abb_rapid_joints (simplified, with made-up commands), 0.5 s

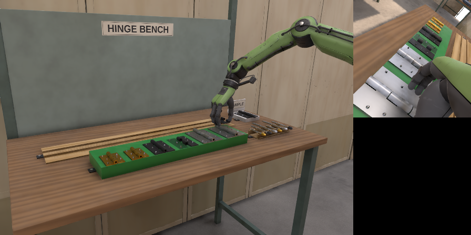R joints -50 125 71 43 97, 514 -476 81, -10 -2 -99, 81 58 -9, 54, tips 15 13 124, 24 83 125, 6 82 125, -10 40 66. Torso joints 652. Base. Camera 743 630 431, -3 -96 -29, -100 2 2
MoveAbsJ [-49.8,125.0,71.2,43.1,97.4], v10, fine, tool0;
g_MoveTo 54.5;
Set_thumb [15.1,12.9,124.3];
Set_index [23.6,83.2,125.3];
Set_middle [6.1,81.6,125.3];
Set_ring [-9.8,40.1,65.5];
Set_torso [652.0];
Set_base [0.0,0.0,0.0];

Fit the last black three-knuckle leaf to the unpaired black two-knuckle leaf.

MoveAbsJ [-53.7,121.0,57.1,60.0,84.4], v150, fine, tool0;
g_MoveTo 53.1;
Set_thumb [15.3,12.6,124.2];
Set_index [23.5,81.2,125.3];
Set_middle [6.1,80.5,125.2];
Set_ring [-9.8,40.2,66.3];
